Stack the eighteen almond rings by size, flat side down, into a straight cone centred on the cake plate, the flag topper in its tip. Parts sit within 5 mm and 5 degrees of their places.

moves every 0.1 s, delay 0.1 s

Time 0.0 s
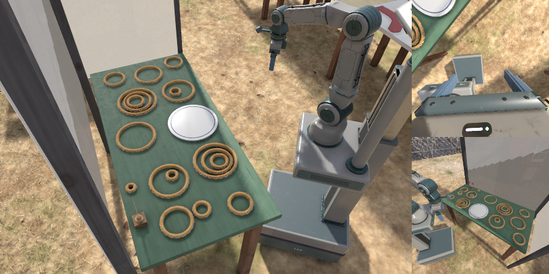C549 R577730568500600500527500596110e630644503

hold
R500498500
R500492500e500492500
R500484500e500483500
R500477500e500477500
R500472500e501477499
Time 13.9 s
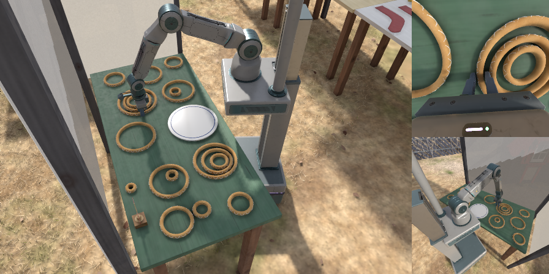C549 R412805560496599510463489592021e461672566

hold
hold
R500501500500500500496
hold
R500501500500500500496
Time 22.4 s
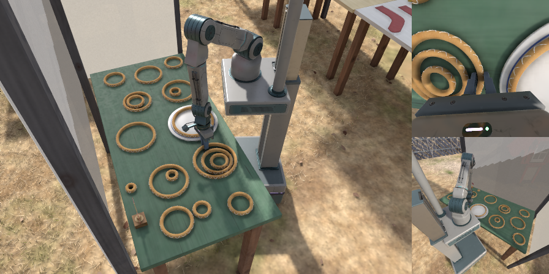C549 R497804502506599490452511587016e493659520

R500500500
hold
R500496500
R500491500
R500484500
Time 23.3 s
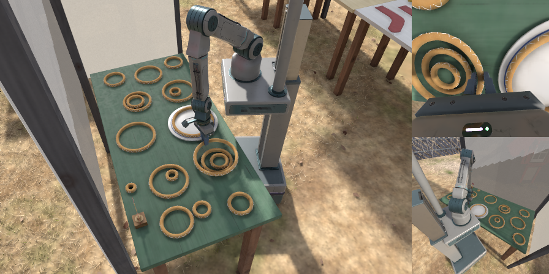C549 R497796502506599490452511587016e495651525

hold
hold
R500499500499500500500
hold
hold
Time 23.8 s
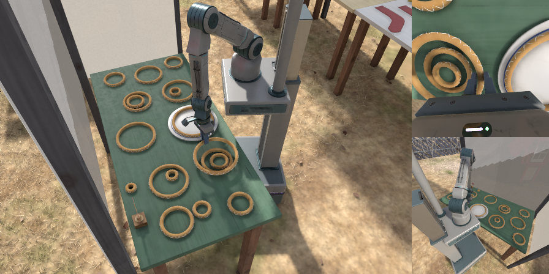C549 R497795502506599490452512587016e495651526

hold
R497495506
R493490514
R488488526
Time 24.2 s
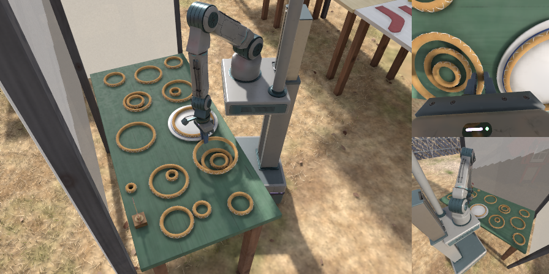C549 R496793504506599490452512587016e495649529

R484489535499500500500
R480490543
R478490547499500500500
R478492548499500500500
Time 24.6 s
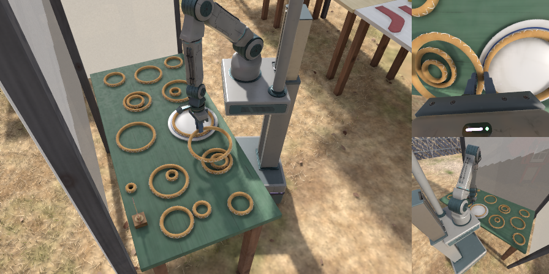C549 R488789520506599489452513587016e488644544

R478494548
R478496549499501501500
R477497549
R477500549499500501500
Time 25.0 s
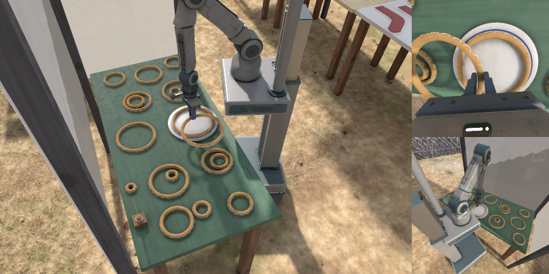C549 R479787539505599487452513587016e483643563

R478502548499500500500
R480506544499500500500
R482509539
R487512529
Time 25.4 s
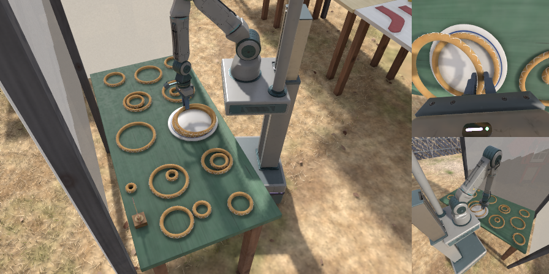C549 R471789557505599486451514586016e478645582

R491513519
R495510509
R498506503
R500502501
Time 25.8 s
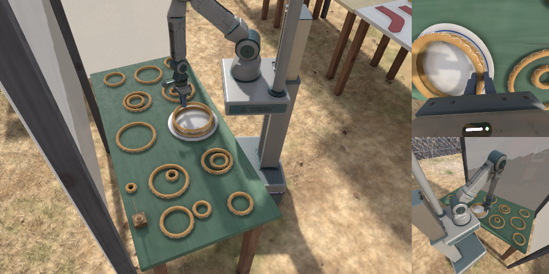C549 R469793563505599486452514586016e475649586

hold
hold
hold
R501505499498500501500
R501510499496500501500
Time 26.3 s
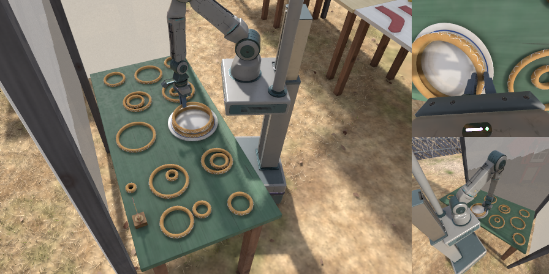C549 R469794563504599486451514586016e474650586

R501511500
R500507500
R500503500
R500501500500500500511
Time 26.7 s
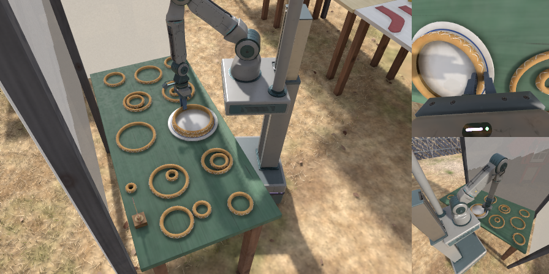C549 R469798562504598483451517586016e472653587

hold
R500500500
hold
hold
hold
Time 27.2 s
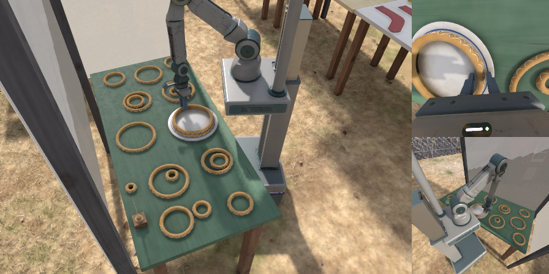C549 R469798563504599483451516586027e472653587

R500500500500500500496
hold
R500500500500500500496
R500500500500500500496
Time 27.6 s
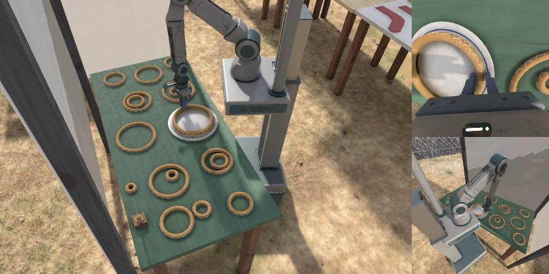C549 R469798563504599483451516586021e472653587

R500500500500500500496
R500500500500500500496
R500500500500500500496
hold
R500499500500500500496
R500498499
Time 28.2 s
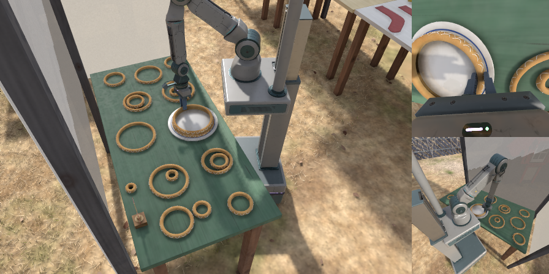C549 R469798563504599483451516586016e472653587

R501497498
R502498498
R502500498
R501502499
